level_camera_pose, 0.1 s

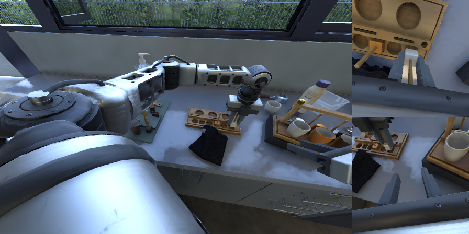R 377 316 191, -19 58 80, 97 0 23, 41. L 260 384 355, 1 100 0, 98 -1 -21, 23. Base. Head 48 45. Camera 440, 0 71 71, 100 0 0
R594579298481558580597500523041 L565596339501600500598499479023 B500500500 E500500

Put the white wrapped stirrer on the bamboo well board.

L565597339501600500598499479011
